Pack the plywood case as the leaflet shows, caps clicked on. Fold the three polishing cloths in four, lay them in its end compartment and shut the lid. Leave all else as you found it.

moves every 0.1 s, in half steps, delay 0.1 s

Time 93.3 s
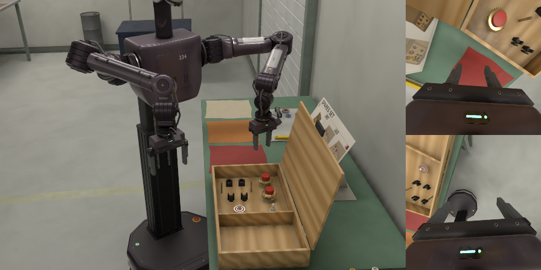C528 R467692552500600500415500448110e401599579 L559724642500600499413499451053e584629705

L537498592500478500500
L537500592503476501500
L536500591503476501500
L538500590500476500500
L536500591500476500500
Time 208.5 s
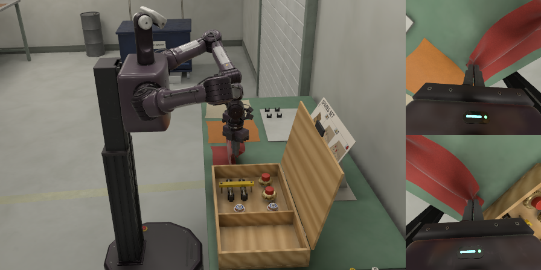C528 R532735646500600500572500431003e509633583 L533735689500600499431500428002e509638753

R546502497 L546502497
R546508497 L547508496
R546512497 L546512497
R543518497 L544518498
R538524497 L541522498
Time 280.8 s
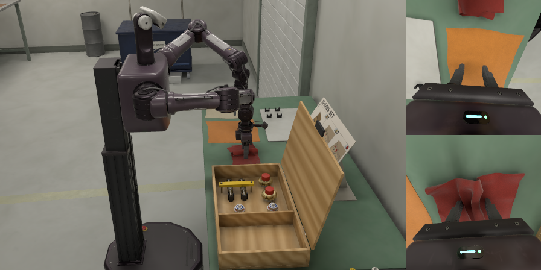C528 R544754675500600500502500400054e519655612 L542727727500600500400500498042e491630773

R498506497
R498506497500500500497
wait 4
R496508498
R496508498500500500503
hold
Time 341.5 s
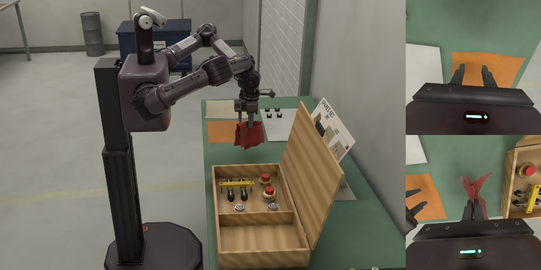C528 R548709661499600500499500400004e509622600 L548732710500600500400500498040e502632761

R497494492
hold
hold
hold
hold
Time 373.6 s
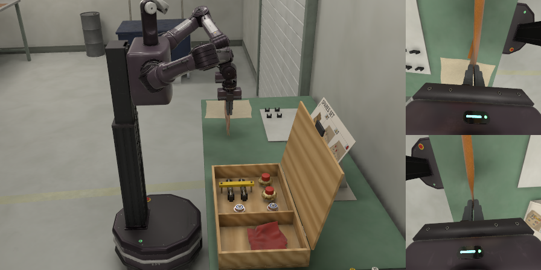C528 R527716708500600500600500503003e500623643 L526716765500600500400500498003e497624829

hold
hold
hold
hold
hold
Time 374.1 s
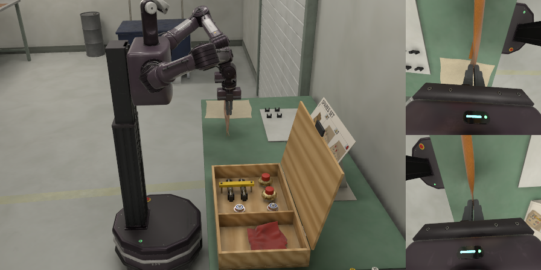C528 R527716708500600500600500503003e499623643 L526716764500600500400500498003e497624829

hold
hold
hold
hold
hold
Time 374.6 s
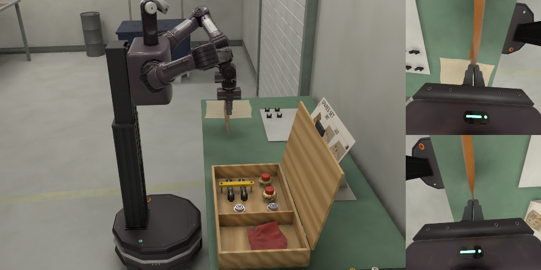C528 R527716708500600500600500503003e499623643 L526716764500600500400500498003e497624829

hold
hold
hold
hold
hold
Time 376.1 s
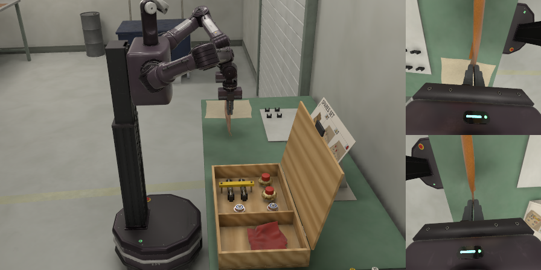C528 R529716708500600500600500503003e500623644 L528716764500600500400500498003e497624828

R542502499 L543502501
R550500501 L549502502
R553500502 L552500500
R552502500 L552500500e515500472
R552500500 L552502500e514500470
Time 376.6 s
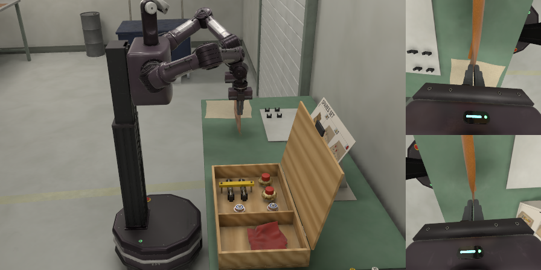C528 R542717709500600500600500503003e503624649 L541716765499600500400499498003e500625823

R550502501 L552502500e516504469
R545514500 L545512500
R536526501 L536526501
R515538502e515520516 L514540500
R493546500e510520505 L491546501
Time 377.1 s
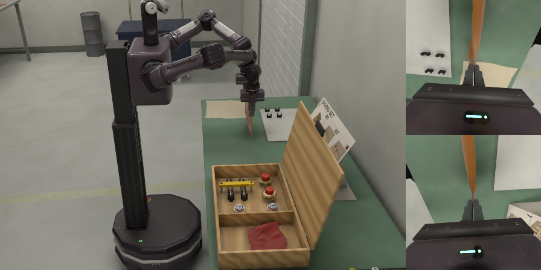C528 R555720709500600500600500503003e508627656 L554720765499600500400499498003e505627816

R474544500e507520496 L474544500
R462540500 L464540499499500498500
R460538500 L460538500
R461538499 L460538500
R461538499 L460540500
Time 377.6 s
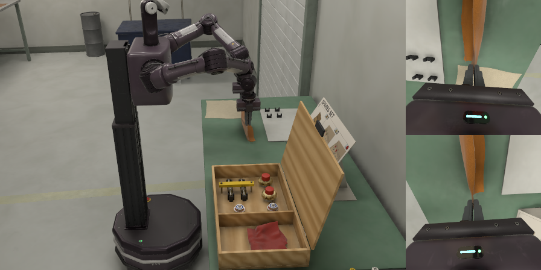C528 R549732709500600500600500503003e509632654 L548732765500600500400500498003e506633819

R458538498 L460538500
R458538498 L458536498
R460538500 L458536498e504514502
R462536500 L462536500
R464532499 L465532501
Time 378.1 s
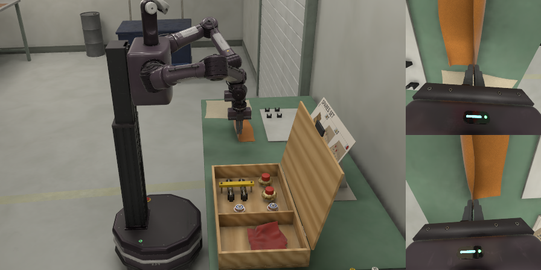C528 R539744709500600500600500503003e509637651 L537743764500600500400500498003e506638822

R468526499 L469526500
R474520500 L473522498
R479516501 L480516498
R486512500e502502503 L486510500
L491504501
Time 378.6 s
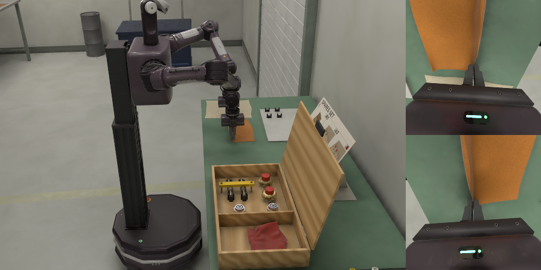C528 R531751709500600500600500503003e510641649 L530751764500600500400500498003e507642823

R496500500
hold
hold
R500498500500502500539 L497500499500500500539
hold
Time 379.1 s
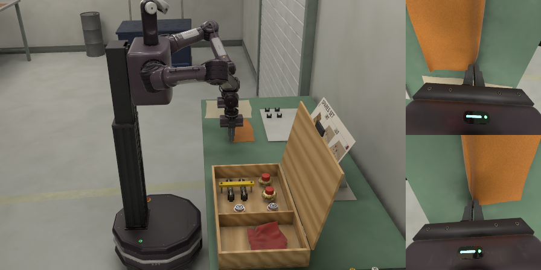C528 R530752708500600500600500502003e510641650 L529751764500600500400500498003e507642823

R497498499
hold
hold
hold
hold
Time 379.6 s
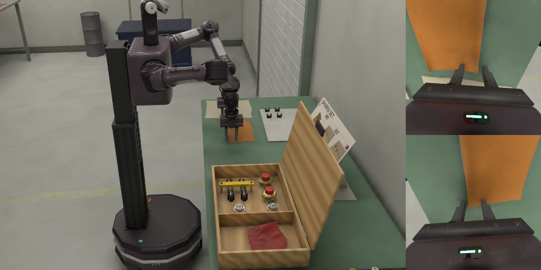C528 R530752708500600500600500502042e510641650 L529752764500600500400500498042e507643823

hold
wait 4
R498490501 L498488501
R498480501 L498478501
R497468499 L498468501
R497460499 L498460501
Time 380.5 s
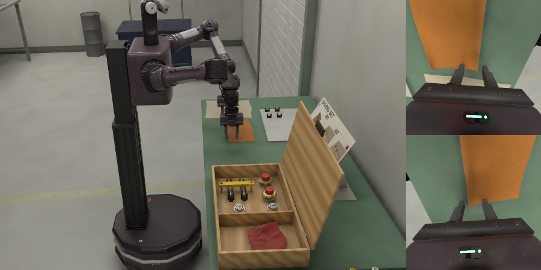C528 R530749709500600500600500502042e510640649 L529749764500600500400500498042e506641824

R502452499 L503452501e491472501
R507448500 L506450501
R509454499 L507454500
R509464499501498502500 L510462501
R509474499e496482505 L510472501
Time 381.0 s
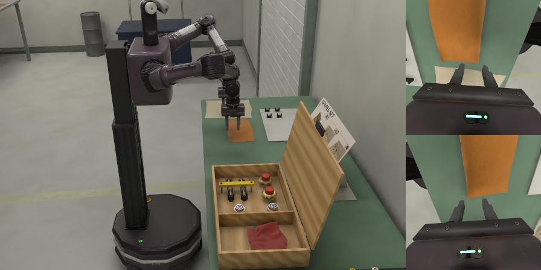C528 R532736708500600500600500502042e507634647 L531736765500600500400500498042e503634826

R506482498500500500500e498488504 L506482501
R500490500e500496504 L503490501
R498496501
L497498499
hold
hold
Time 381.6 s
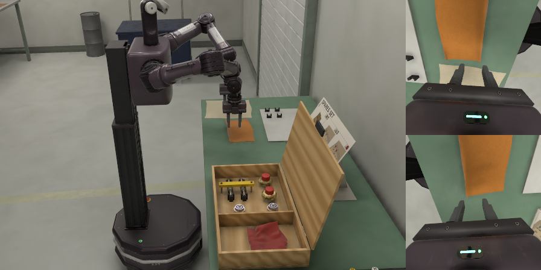C528 R533733708500600500600500502042e506631647 L532733765500600500400500498042e502632826

B500506500
B500516500
B500527500
B499537501
B499546501
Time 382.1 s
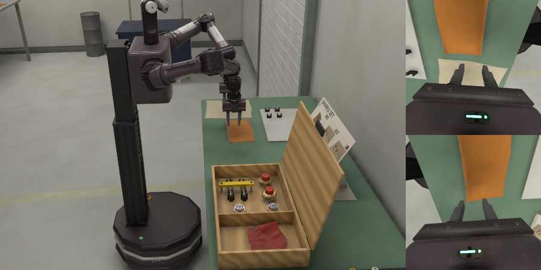C528 R533733716500600501600500502042e506631654 L532733772500600500400500498042e502632832

B499553500
B499557500
B499559501
B499559501
B499558500
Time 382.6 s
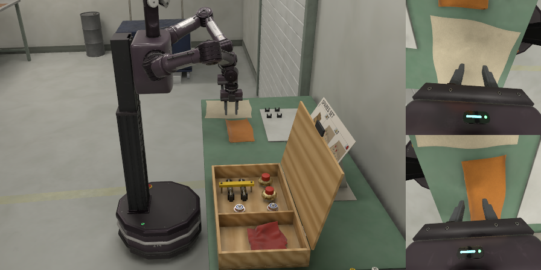C528 R532733748500600500600500503042e505631683 L531733804500600500400500497042e501632862

B499554500
B500548500
B500540501
B499531501
B499520500
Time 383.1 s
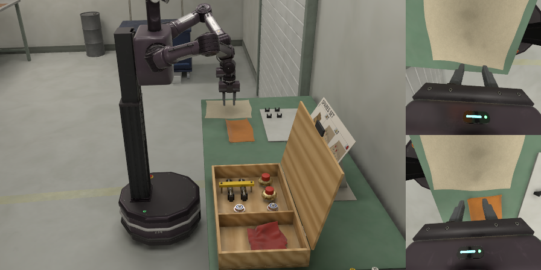C528 R531733776500600500600500503042e504631712 L530733832500600499400500497042e500632891

B500509499
hold
hold
hold
hold
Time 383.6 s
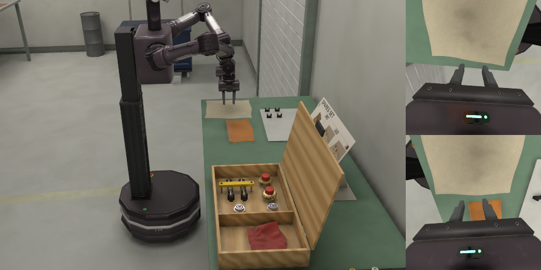C528 R531733778500600500600500502042e503631717 L530733834500600500400500497042e500632896

hold
hold
hold
hold
R497506499 L499506498
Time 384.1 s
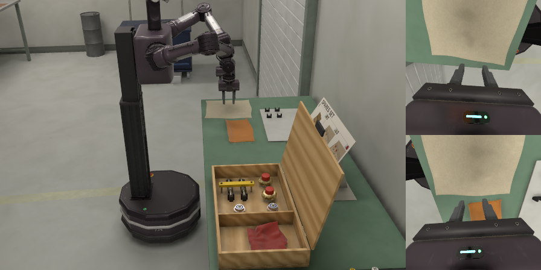C528 R531733779500600500600500503042e504631717 L530733835500600500400500497042e500632896

R497514499500502500500 L500514500500502500500
R497522499500504500500 L502522499500504500500
R494528499500504500500 L503528498500504500500
R494536499500506500500 L506536498500506500500
R494542499500508500500 L506542498500508500500
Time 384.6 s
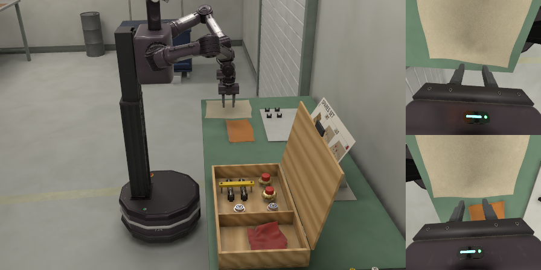C528 R531739779500600500600500500042e505634718 L531739835500600500400500500042e501635895

R496542498 L503542498
R496538498499504498500 L503538498499504498500
R497532499 L502532499
R497526502 L498526501502500499500
R496520500e505508508 L498520501
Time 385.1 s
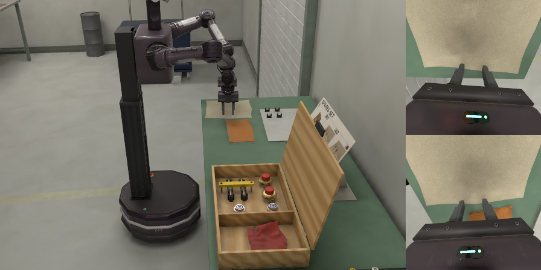C528 R530750778500600500600500495042e507641719 L532750835500600500400500504042e504641892

R497514499 L497514499500500500500e505504492
L497506499
hold
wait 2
R499500498 L500500500
R499504498 L500502500
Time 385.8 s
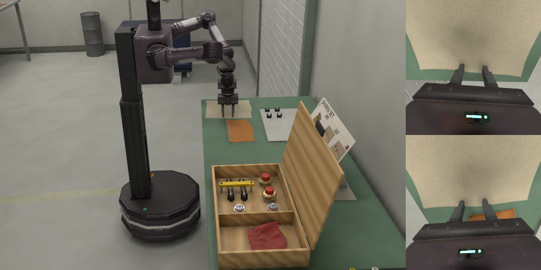C528 R530752778500600500600500496042e508642720 L532752834500600500400500504042e505643891

R498506501 L497504499
R498506501 L497506499
R497506499 L497506499
R497506499 L498506501
L498508501
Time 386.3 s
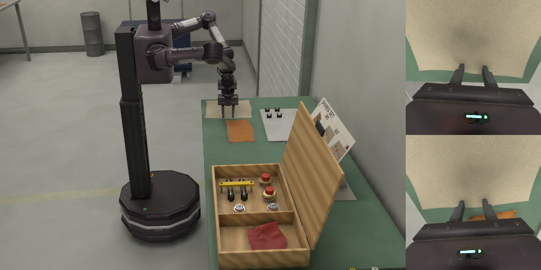C528 R530754778500600500600500495042e508643721 L532754834500600500400500504042e505643891

hold
L498506501
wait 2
R497508499500500500497 L498506501500500500497
R497506499
L498504501
R497506499500500500496 L498504501500500500508
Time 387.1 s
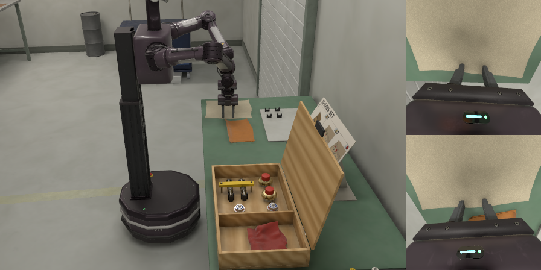C528 R530754778500600500600500495042e509643721 L532754834500600500400500504039e505644891

L496504500500500500497
R497506499500500500497
R497504499
R497504499500500500497 L498506501500500500508
hold
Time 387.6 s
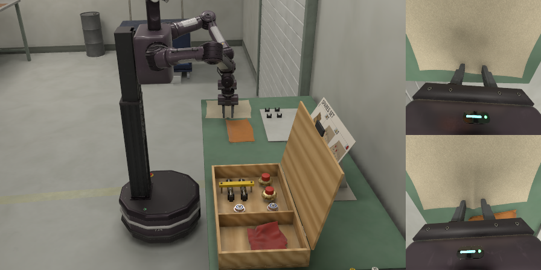C528 R530754779500600500600500495033e508643721 L532754834500600500400500504037e505643891

R497506499500500500497 L496504500500500500497
hold
R499506498500500500497
hold
R496506498500500500497 L498506501500500500497
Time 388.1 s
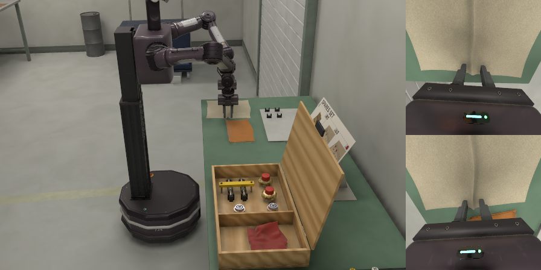C528 R530754779500600500600500495027e508643721 L532754834500600500400500504033e505643891

hold
R497506499500500500497 L498506501500500500497
hold
R499506498500500500497 L497504502500500500497
hold
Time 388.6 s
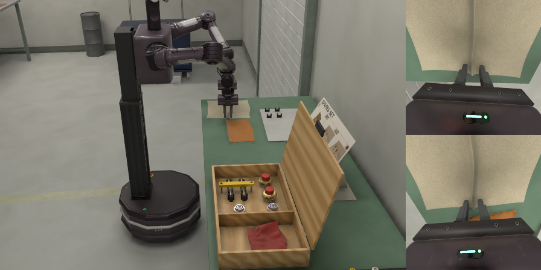C528 R530754779500600500600500495019e508643721 L532754834500600500400500504025e505644891

R496506498500500500497 L498506501500500500497
hold
R497504499498500501497 L496506500501500502497
hold
R499506498500500500497 L497504502500500500497
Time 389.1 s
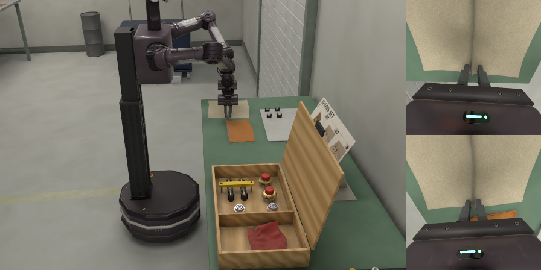C528 R530754779500600500600500495013e508643721 L532754834500600500400500504019e505644891

hold
R496506498500500500497 L496506500500500500497
hold
R499506498500500500497 L498506501500500500497
hold
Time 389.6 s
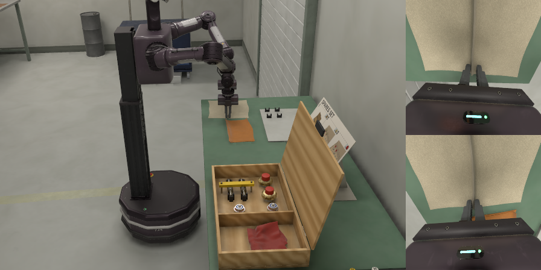C528 R530754779500600500600500495003e508643720 L532754834500600500400500504011e505644891

L498504501501500502497
hold
L496506500500500500497
R497506499500500500508
L496504500
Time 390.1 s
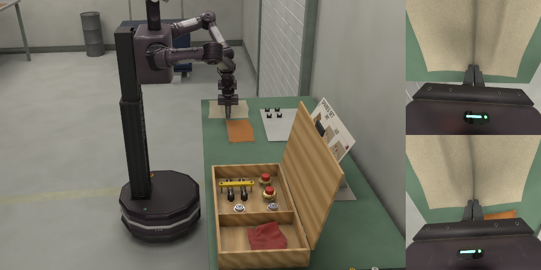C528 R530754779500600500600500495003e508643720 L532754834500600500400500504002e505644891

hold
hold
L496506500
hold
R499504498
hold
R497506499 L496504500
hold
hold
L496506500
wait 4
L496504500
hold
hold
R499498498 L496498500
R499488498 L494488502
R500476500500498500500 L494476502
R501464502 L494464502500498500500
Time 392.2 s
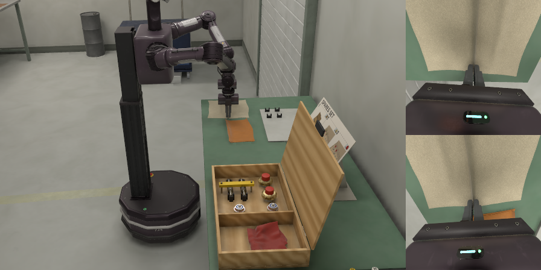C528 R531752778500600500600500495003e508643720 L532752834500600500400500504002e505643891

R503456501500498500500 L494456502
R504450500500498500500 L496450500500496500500
R504448500500496500500 L497448499
R506448498 L500448500500498500500
R507448500500498500500e492470505 L501448502500496500500e491472501
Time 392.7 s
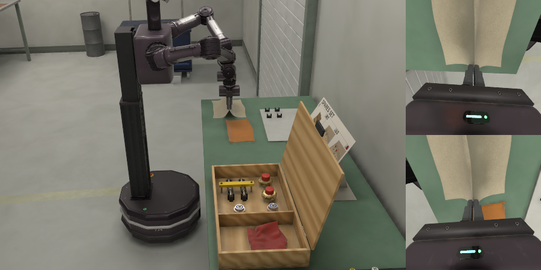C528 R532739778500600501600500498003e506636718 L531739834500600500400500502002e502637894

R507450500498496501500 L504448502e490472499
R510450501 L510450501500496500500e492476495
R517452501500496500500 L516452499
R526456500 L523456499500498500500
R531462500500498500500 L531462500500498500500
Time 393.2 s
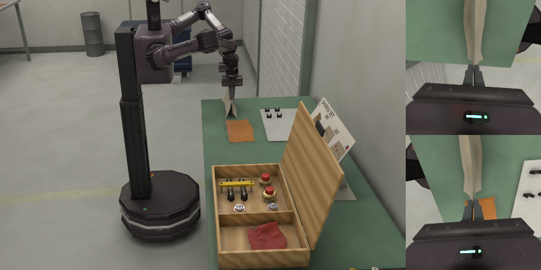C528 R536725779500600500600500502003e503629718 L535725835500600499400500499002e499630895

R533468500 L536470501
R536476501 L536476501
R533482500 L532482501
R526488500 L527488502
R519492500 L520492502
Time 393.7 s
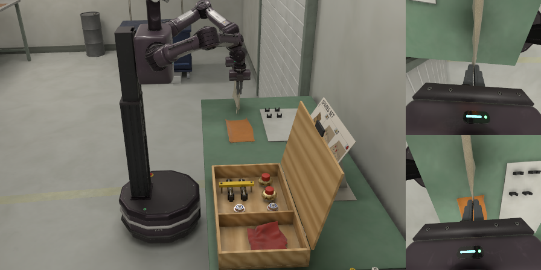C528 R546718779499600500600501502003e503626722 L545718835500600499400500498002e500627891

R512494500499500498500 L512494500
R506496498 L504496500
hold
hold
hold
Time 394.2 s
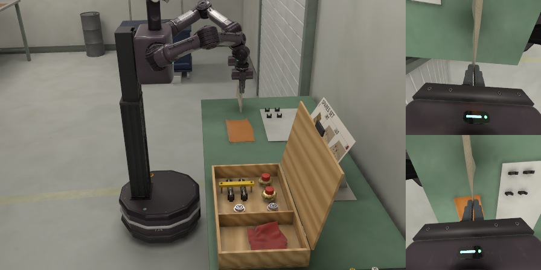C528 R549717779500600500600500502003e504625723 L547717835500600500400500498002e500627890

hold
hold
hold
hold
hold
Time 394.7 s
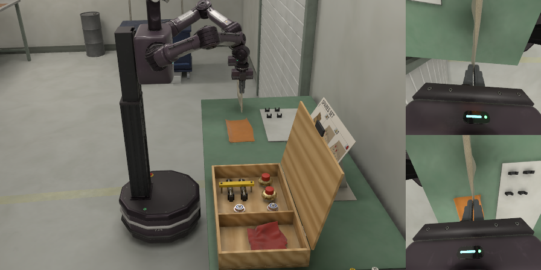C528 R549717779500600500600500502003e504626723 L547717835500600499400500498002e500627890

hold
hold
hold
hold
hold
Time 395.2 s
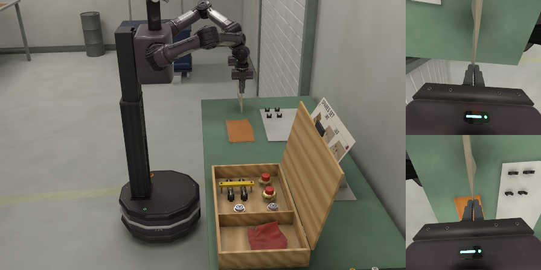C528 R549717779500600500600500502003e504626723 L547717835500600499400500498002e500627890

hold
hold
hold
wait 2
R496506500 L496506500
R494514502 L496516500
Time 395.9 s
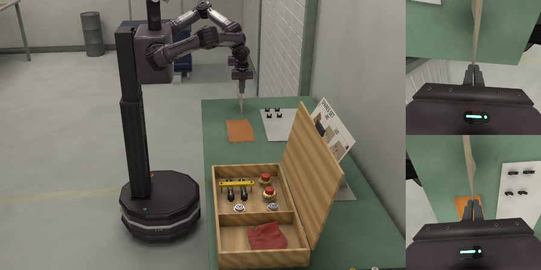C528 R549717779500600500600500502003e504626723 L547717835500600499400500498002e500627890

R491524501 L493524500
R488530500e507512503 L488530500
R474532500e502510496 L474532500
R460530500 L461532499502500499500e502510506
R454532498 L456530497e502508506
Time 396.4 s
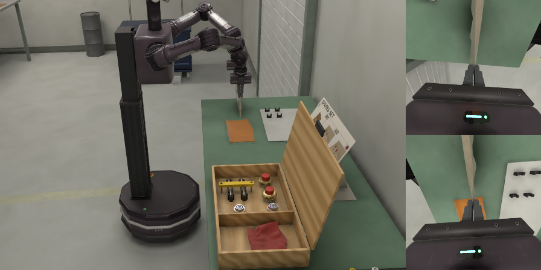C528 R546725779500600500600500502003e504628723 L545725835500600500400500498002e501630891

R457532499 L457530499
R460536500 L460536500
R462538500 L461538501
R462538500 L462538500
R462536500 L461536499
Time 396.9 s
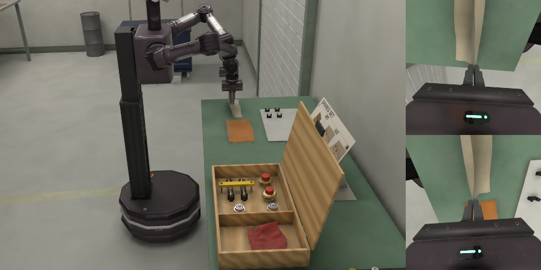C528 R534735779500600500600500502003e505632719 L533734835500600500400500498002e501634894

R461536499 L461536499
R461536499 L462538500
R464536499 L464536499
R468534499 L467534500e505514497
R473528498 L474528500
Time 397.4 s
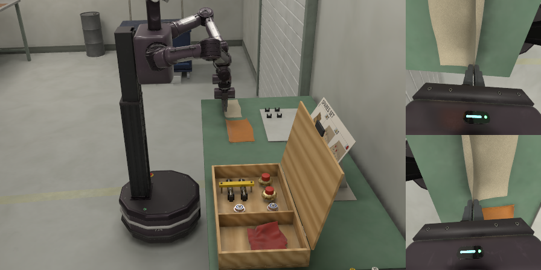C528 R525745779500600500600500502003e506638717 L523745834500600500400500498002e502640895

R478522499 L478522499
R482518502e505508504 L483516499
R487512501e503502505 L486512500
R493504500
hold
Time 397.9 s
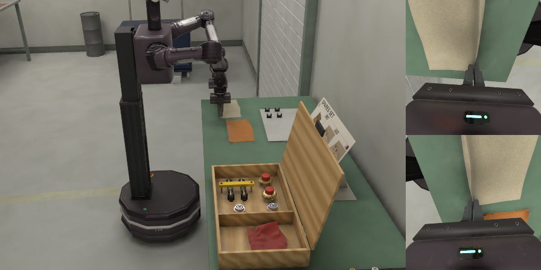C528 R519751779500600500600500502003e507641718 L518751834500600500400500498002e503643895

hold
hold
hold
R497500499500500500539 L497500499500500500539
hold
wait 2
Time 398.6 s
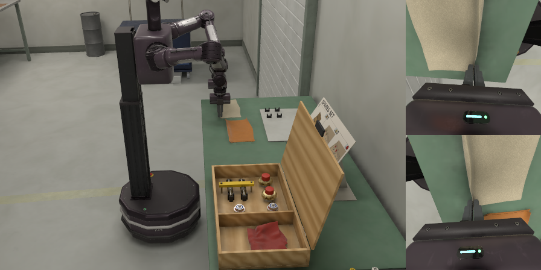C528 R519752778500600500600500502003e507641718 L518752834500600500400500498009e503643895

hold
hold
hold
hold
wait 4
R498488501500500500540 L498490501500500500540
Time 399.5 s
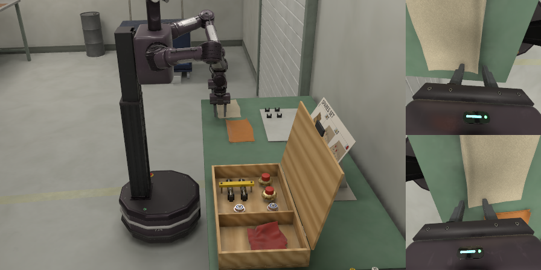C528 R519752778500600500600500502042e507641718 L518752834500600500400500498041e503643895

R498474501500500500540 L498482501500500500540
R499462498500500500540 L498472501500500500540
R498456494500500500540 L499466498500500500540
R505460485502510499540 L500464496500500500540
R511472472500520500534 L500466493500502500529
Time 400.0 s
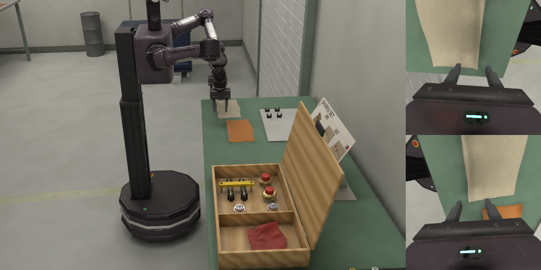C528 R519743778500600500600500501062e505638716 L518745834500600500400500498066e502640896

R515484467500526500500 L502476489500510500500
R517494468500530500500e487498480 L506486484500520500500
R514498470500530500500 L508492483500528500500
R512498474500530500500 L505494482500530500500e508488476
R511496476500530500500 L505496482500530500500
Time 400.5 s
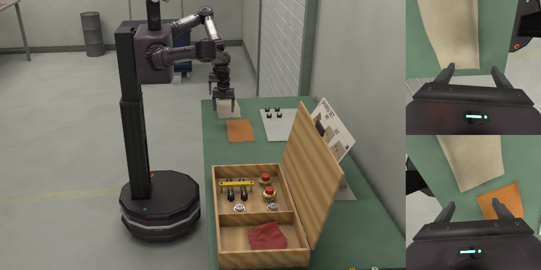C528 R524740769500600501597500474089e500636708 L520740830500600500401500515087e502637894

R509496477500528500500 L506496484500530500500
R509498477500528500500 L505498485500530500500
R509498480498526501500 L505498485499530498500
R509498480498526501500 L506498487499530498500
R509496480499526498500 L504496488500530500500
